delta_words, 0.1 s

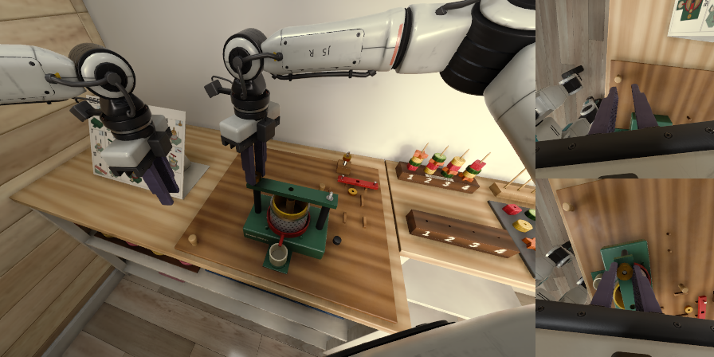R -30 337 349, 0 100 1, 60 -1 80, 27. L -227 345 295, 0 100 0, 5 0 100, 25. Base. Head -14 45. Camera 550, 0 71 71, 100 0 0

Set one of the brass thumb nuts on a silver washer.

R left 1 down 1 tipaway 0 open 12 L right 0 E501500
